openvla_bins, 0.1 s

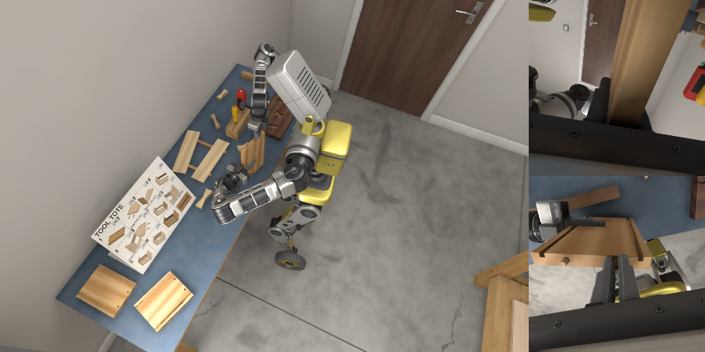R -31 -187 1516, -4 53 85, 43 -76 50, 6. L -61 -76 1638, 65 -65 40, -76 -57 32, 18. Base. Camera 1473, 3 -52 -85

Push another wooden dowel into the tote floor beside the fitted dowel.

128 129 130 128 128 128 0 128 128 128 128 128 128 0 128 128 128
